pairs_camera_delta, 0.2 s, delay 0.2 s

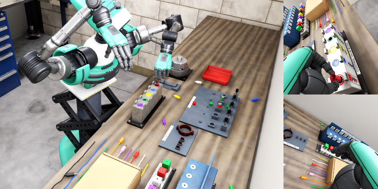R -88 -127 1052, -7 82 57, 78 40 -48, 96, tips 15 -12 123, 21 106 124, 4 106 125, -13 107 122, -28 104 102. L 80 -73 1402, -7 81 58, 28 -54 79, 5, tips 15 -32 124, 16 -58 125, 6 -45 63, -10 -42 56, -22 -42 51. Base. Camera 1744, 7 -82 -57

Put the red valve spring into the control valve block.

R: position x=+0 y=+0 z=+0 thumb thumb_x=+0 thumb_y=+0 thumb_z=+0 | L: position x=-1 y=+13 z=+7 grip=-5 thumb thumb_x=+1 thumb_y=-12 thumb_z=-4 index index_x=+2 index_y=+11 index_z=-4 middle middle_x=+0 middle_y=+0 middle_z=+0 ring ring_x=+0 ring_y=+1 ring_z=+0 little little_x=+0 little_y=+0 little_z=+0 | base forward=+0 left=+0 turn_left=+0.0
